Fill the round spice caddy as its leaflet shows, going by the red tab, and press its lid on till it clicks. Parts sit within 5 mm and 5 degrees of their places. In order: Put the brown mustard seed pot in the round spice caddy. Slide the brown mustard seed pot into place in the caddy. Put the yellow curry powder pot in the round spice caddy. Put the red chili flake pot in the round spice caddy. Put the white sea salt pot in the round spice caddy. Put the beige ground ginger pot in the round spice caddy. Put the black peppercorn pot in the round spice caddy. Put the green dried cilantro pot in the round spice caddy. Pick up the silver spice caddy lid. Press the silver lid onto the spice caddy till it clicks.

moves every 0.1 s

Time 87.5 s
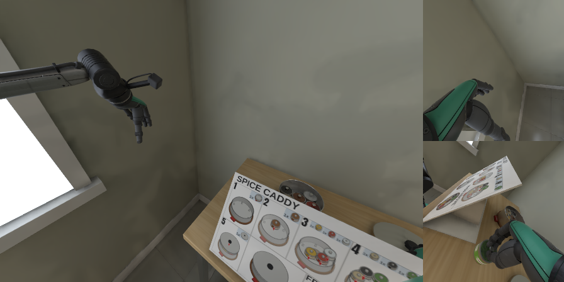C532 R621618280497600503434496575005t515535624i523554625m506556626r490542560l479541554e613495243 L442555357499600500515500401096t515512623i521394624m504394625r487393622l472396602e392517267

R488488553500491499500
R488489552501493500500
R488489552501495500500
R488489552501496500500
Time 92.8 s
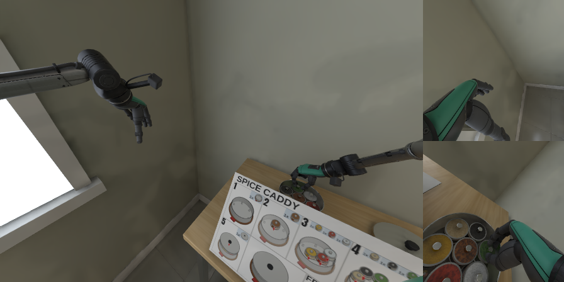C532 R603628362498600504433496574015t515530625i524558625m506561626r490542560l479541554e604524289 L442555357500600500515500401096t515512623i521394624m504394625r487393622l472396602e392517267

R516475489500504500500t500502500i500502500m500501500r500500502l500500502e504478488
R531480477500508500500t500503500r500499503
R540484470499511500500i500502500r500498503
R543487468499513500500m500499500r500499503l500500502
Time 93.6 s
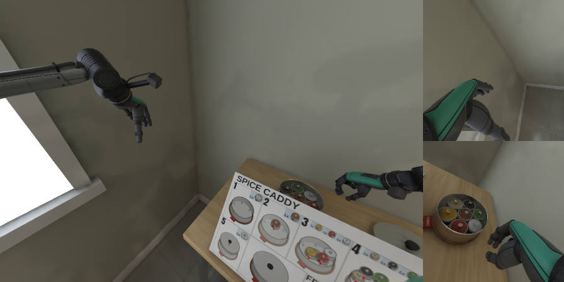C532 R635618338499600504463496593013t515533625i524561625m506561626r490540566l478540558e615511268 L442555357500600500515500401096t515512623i521394624m504394625r487393622l472396602e392517267

R543506465500518500500
R544507466500518499500l501499501e508501484
R544508466499517499500
R544508466499517500500
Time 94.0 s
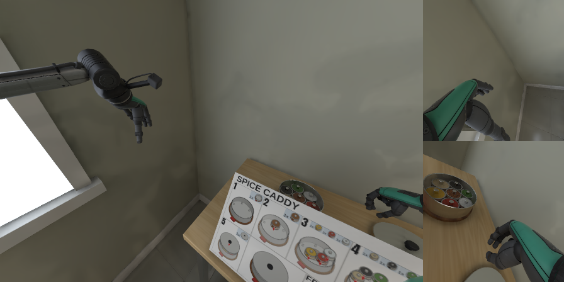C532 R653622324500600504488496599013t515533625i524561625m506561626r490540566l479539559e618512261 L442555357500600500515500401096t515512623i521394624m504394625r487393622l472396602e392517267

R543508466500516500500
R542507467500515500500
R537507470499512500500
R532507474499510500500
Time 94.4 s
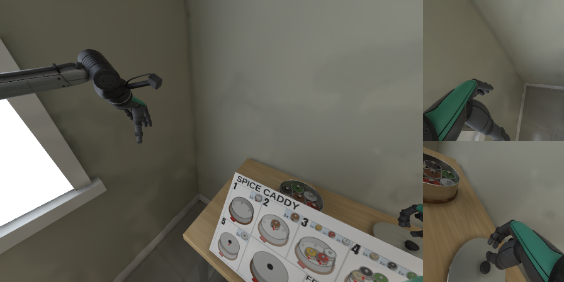C532 R670625310500600504508496600013t515533625i524561625m506561626r490540566l479539560e621516256 L442555357500600500515500401096t515512623i521394624m504394625r487393622l472396602e392517267

R524507481500507500500
R517506487500505500500
R509504493
R503502497
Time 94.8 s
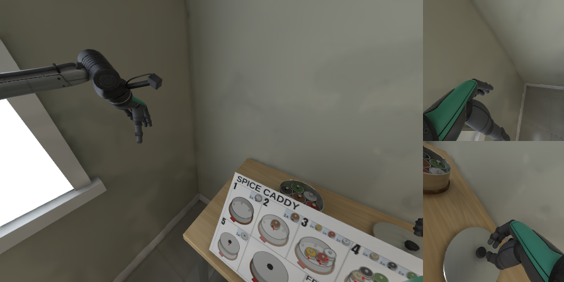C532 R676627305500600504515496599013t515533625i524561625m506561626r490540566l479539560e623521255 L442555357500600500515500401096t515512623i521394624m504394625r487393622l472396602e392517267

hold
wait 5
R500499501
hold
hold
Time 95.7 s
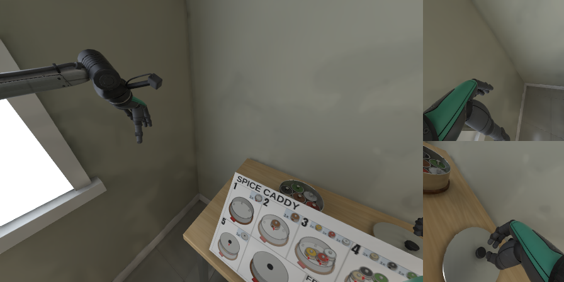C532 R677627306500600504514496599013t515533625i524561625m506561626r490540566l479539560e623521255 L442555357500600500515500401096t515512623i521394624m504394625r487393622l472396602e392517267

hold
R500504500t500495500i500505500m500505500
R499508500t500490500i500511500m500511500
R499511501500500499500t500486500i500514500m500514500
R499511501
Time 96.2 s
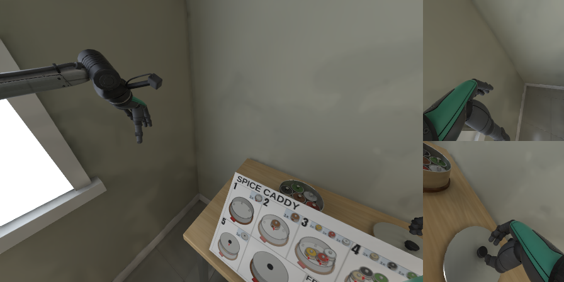C532 R676630306501600504514496599033t515523625i524571625m506571626r490540566l479539560e624523255 L442555357500600500515500401096t515512623i521394624m504394625r487393622l472396602e392517267

R499511501
R499511500
R500513500
R500514500
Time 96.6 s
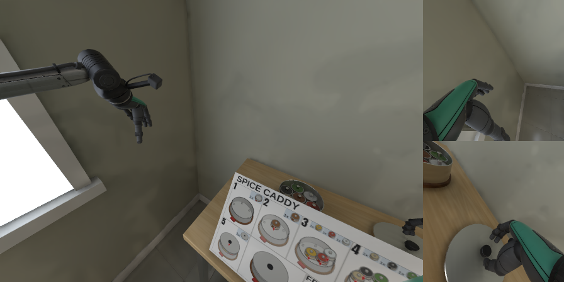C532 R676635306501600504514496599043t515518625i524576625m506576626r490540566l479539560e625527254 L442555357500600500515500401096t515512623i521394624m504394625r487393622l472396602e392517267

R500515500
R500513500
R500510500
R500507500
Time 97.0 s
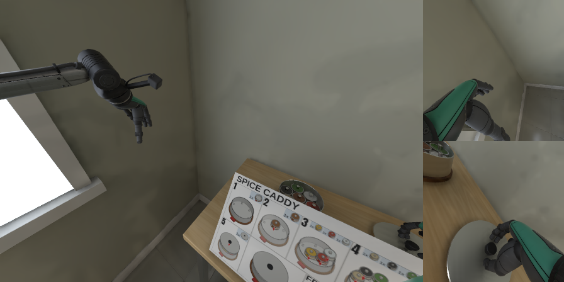C532 R676641306501600504514496599043t515518625i524576625m506576626r490540566l479539560e626532253 L442555357500600500515500401096t515512623i521394624m504394625r487393622l472396602e392517267

hold
R500501500
hold
hold
Rt500505500i500497500m500497500
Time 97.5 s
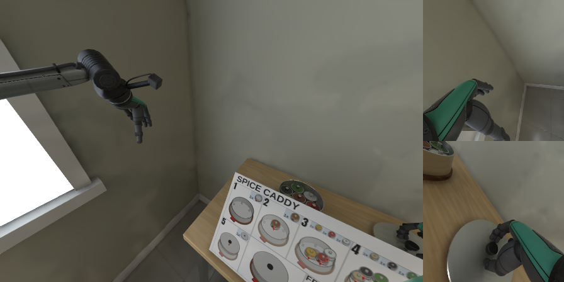C532 R676642306501600504514496599043t515518625i524576625m506576626r490540566l479539560e626533253 L442555357500600500515500401096t515512623i521394624m504394625r487393622l472396602e392517267

Rt500507500i500495500m500494500
Rt500507500i500495500
Rt500506500i500495500m500494500
Rt500505500i500495500m500494500
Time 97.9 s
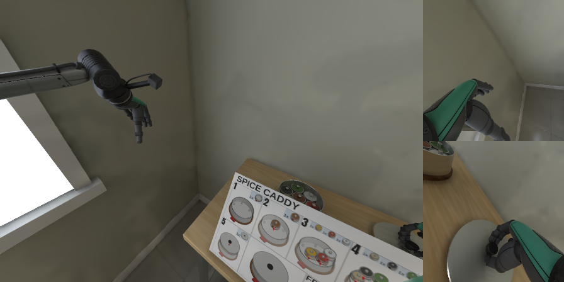C532 R676642306501600504514496599028t515526625i524569625m506568626r490540566l479539560e626533253 L442555357500600500515500401096t515512623i521394624m504394625r487393622l472396602e392517267

Rt500500499i500495500m500494500
Ri500495500m500497500
Rt500504499i500499500m500498499
Rt501511498i500499499m500497498r500501499l500500499
Rt501515497i499497499m500495498r500500497l500500497
